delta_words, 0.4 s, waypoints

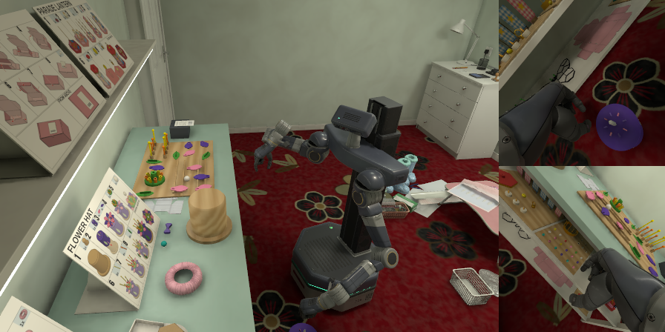R 70 917 1463, -1 100 1, -93 0 -36, 33, tips 15 14 125, 15 80 126, 6 44 74, -10 41 66, -21 39 59. L 269 1393 935, 0 100 0, 97 0 -24, 9, tips 16 -29 123, 16 -62 124, 6 -44 74, -10 -40 65, -21 -39 59. Base. Camera 1730, 0 53 85, 100 0 0

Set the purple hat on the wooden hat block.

R right 0 close 1t500501499m500500500r500500500l501500500 L right 3 down 127 away 11 cw 8 open 7t499504501i499494501m500499501r500501501l500500501 B500500500
